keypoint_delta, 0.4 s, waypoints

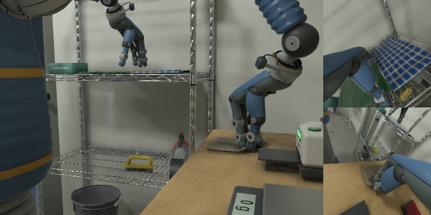R 248 217 860, 0 100 0, -41 0 91, 0, tips 26 62 199, 37 84 201, 7 82 199, -22 81 194. L -136 -22 1478, 0 100 0, -46 0 -89, 154, tips 26 17 196, 37 -167 198, 7 -168 200, -22 -169 194. Camera 1145, 0 13 99, 100 1 0

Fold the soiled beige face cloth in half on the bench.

R493468524500501496502501506t502519494i499486495m500497498r500500500 L500500500
